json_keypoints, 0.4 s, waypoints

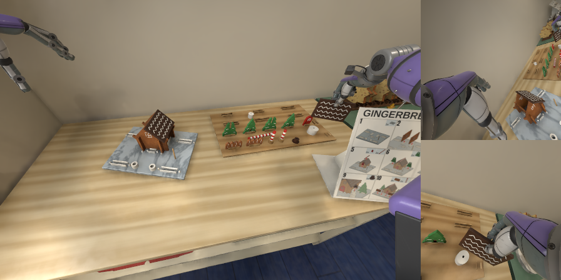R 437 -728 174, 0 0 -100, 71 -70 0, 3, tips 15 38 124, 23 56 125, 6 56 125, -10 43 56. L 650 151 374, 17 -20 -97, -63 74 -26, 96, tips 15 12 123, 21 -106 124, 4 -106 125, -13 -107 122. Base. Camera 161 -35 512, 64 -30 -71, -43 -91 0
{"right": {"points": [437.2, -728.2, 294.3, 429.1, -720.1, 174.3, 445.5, -736.2, 174.3], "thumb": [14.8, 38.3, 124.2], "index": [22.9, 56.1, 125.4], "middle": [5.7, 56.4, 124.9], "ring": [-10.1, 43.2, 55.6]}, "left": {"points": [630.1, 174.6, 490.2, 613.8, 193.2, 359.3, 686.4, 108.0, 389.5], "thumb": [15.1, 12.0, 123.1], "index": [21.1, -105.7, 124.2], "middle": [4.0, -106.2, 125.3], "ring": [-12.5, -106.8, 121.6]}, "base": [0.0, 0.0, 0.000]}

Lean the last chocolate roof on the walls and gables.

{"right": {"points": [478.4, -594.0, 311.9, 480.2, -586.6, 191.7, 498.2, -595.3, 193.1], "thumb": [16.2, 53.7, 118.9], "index": [21.3, 46.6, 121.7], "middle": [5.4, 49.4, 121.3], "ring": [-10.0, 43.3, 55.5]}, "left": {"points": [630.3, 174.8, 489.9, 614.0, 193.4, 359.0, 686.6, 108.1, 389.2]}, "base": [-0.1, -0.1, 0.000]}
